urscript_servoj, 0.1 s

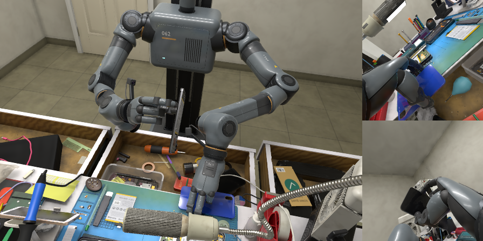R joints 42 25 -33 87 -13 20 119, 631 64 375, -1 100 3, 73 -2 68, 34, tips 17 16 120, 27 86 121, 6 46 63, -14 43 56. L joints 58 52 -56 94 43 -61 50, 714 159 126, 11 1 -99, -99 13 -11, 77, tips 17 0 124, 28 -94 124, 6 -91 124, -14 -42 57. Torso joints 442. Camera 1085 138 767, -73 -9 -68, -17 98 6
servoj([0.7368, 0.4380, -0.5835, 1.5118, -0.2276, 0.3436, 2.0795]) # right
rq_move(166) # right
set_thumb([0.017, 0.016, 0.120]) # right
set_index([0.027, 0.086, 0.121]) # right
set_middle([0.006, 0.046, 0.063]) # right
set_ring([-0.014, 0.043, 0.056]) # right
servoj([1.0104, 0.9079, -0.9797, 1.6373, 0.7561, -1.0712, 0.8654]) # left
rq_move(51) # left
set_thumb([0.017, 0.000, 0.124]) # left
set_index([0.028, -0.094, 0.124]) # left
set_middle([0.006, -0.091, 0.124]) # left
set_ring([-0.014, -0.042, 0.057]) # left
set_torso([0.442])

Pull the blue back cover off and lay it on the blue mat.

rq_move(207) # right
set_thumb([0.018, 0.024, 0.116]) # right
set_index([0.026, 0.068, 0.118]) # right
set_middle([0.006, 0.045, 0.064]) # right
servoj([1.0107, 0.9113, -0.9773, 1.6421, 0.7586, -1.0742, 0.8649]) # left
rq_move(43) # left
set_thumb([0.017, 0.001, 0.124]) # left
set_index([0.028, -0.097, 0.125]) # left
set_middle([0.006, -0.094, 0.124]) # left
set_ring([-0.013, -0.042, 0.057]) # left
